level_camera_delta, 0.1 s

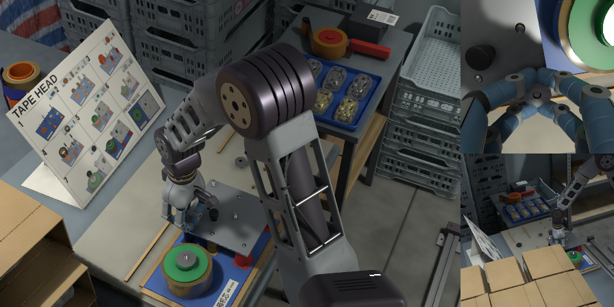R -104 1063 820, -1 100 1, -60 0 -80, 0, tips 19 -6 145, 18 6 145, -18 6 145, -18 -6 145. Base. Camera 1169, 0 72 69, 100 0 0

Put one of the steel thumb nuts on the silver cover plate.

R500500500500556500500t500506497i500489495m500489495r500512494 B500500500
